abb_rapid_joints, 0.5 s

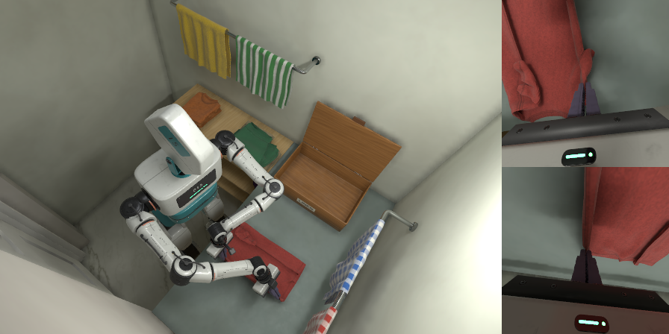R joints 91 5 -117 65 -107 51 -114, 654 -9 840, 50 6 -86, -14 99 -1, 2. L joints 82 4 -97 105 71 -84 111, 356 -64 848, 15 -5 -99, 14 -99 7, 5. Torso joints 355. Base. Camera 658 -278 2303, -33 39 -86, 71 70 5
T_ROB_R: MoveAbsJ [91.4,4.7,-116.5,65.5,-107.3,50.7,-114.4], vmax, fine, tool0;
T_ROB_R: g_MoveTo 2.3;
T_ROB_L: MoveAbsJ [81.7,4.4,-96.5,104.9,71.0,-84.4,110.5], vmax, fine, tool0;
T_ROB_L: g_MoveTo 4.8;
Set_torso [354.7];
Set_base [0.0,0.0,0.0];

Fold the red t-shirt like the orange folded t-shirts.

T_ROB_R: MoveAbsJ [92.1,-1.0,-117.6,63.1,-109.2,54.6,-111.6], vmax, fine, tool0;
T_ROB_R: g_MoveTo 0.0;
T_ROB_L: MoveAbsJ [79.8,17.7,-95.3,118.1,65.2,-77.6,111.5], vmax, fine, tool0;
T_ROB_L: g_MoveTo 6.7;
